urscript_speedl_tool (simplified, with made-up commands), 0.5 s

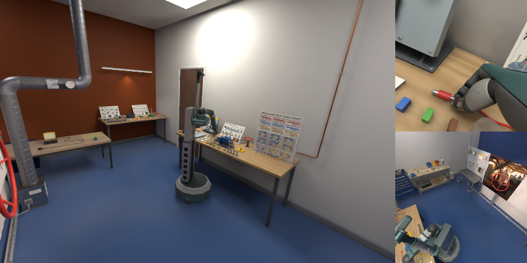R 362 913 2866, -23 94 26, 79 2 61, 0, tips 16 36 125, 17 51 125, 6 44 66. Base. Camera 1711, 2 28 96, 100 -5 0

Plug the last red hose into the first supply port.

speedl(in_tool([0.020, 0.000, -0.058, 0.00, 0.00, 0.00]), a=5)
rq_move(255)
set_thumb([0.000, 0.000, 0.000])
set_index([0.001, 0.000, 0.001])
set_middle([0.000, 0.000, 0.000])
set_base([0.000, 0.000, 0.000])
